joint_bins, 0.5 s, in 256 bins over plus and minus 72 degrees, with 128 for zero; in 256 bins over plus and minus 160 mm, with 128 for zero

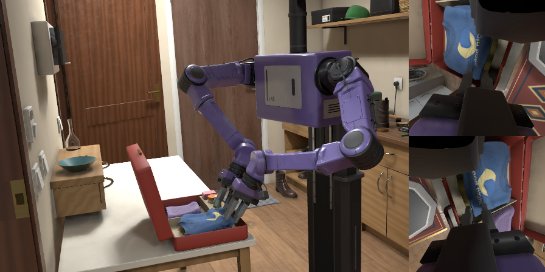R joints 96 1 38 115 -121 -74 83, 384 -42 71, 52 -1 -85, 83 -22 51, 24. L joints 40 44 94 117 -144 -71 -1, 412 64 71, 46 -25 -85, -83 22 -51, 23. Torso joints 808. Base. Camera 1125 1207 619, -47 -86 -20, -87 49 -7

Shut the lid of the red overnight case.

132 130 131 135 132 125 129 64 130 132 129 136 132 122 130 63 127 128 128 128
